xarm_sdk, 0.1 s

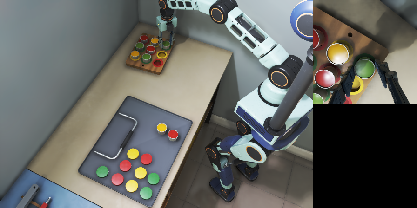R 694 74 835, 0 0 -100, -24 -97 1, 52. Base. Camera -281 912 2072, 45 -35 -82, -62 -79 0
arm.set_servo_cartesian([694.3, 74.5, 834.6, 179.7, 0.1, -13.7])
arm.set_gripper_position(317)
base.move(0.0, 0.0, 0.0)

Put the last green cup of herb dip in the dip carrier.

arm.set_servo_cartesian([694.1, 74.0, 835.2, 179.7, 0.0, -13.7])
arm.set_gripper_position(380)
